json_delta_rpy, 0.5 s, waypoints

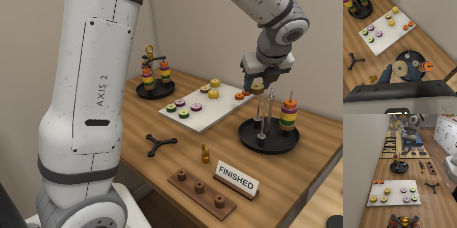R 578 132 1061, 21 46 -86, 91 -41 0, 43. Base. Camera 72 -319 1393, 39 76 -52, 85 -52 -11

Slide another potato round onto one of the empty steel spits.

{"arm": {"position": {"x": 4.1, "y": -27.6, "z": -3.1}, "rotation": {"roll": -0.5, "pitch": 0.0, "yaw": -0.5}, "grip": 0.36}, "base": {"forward": 0.1, "left": 0.0, "turn_left": 0.0}}
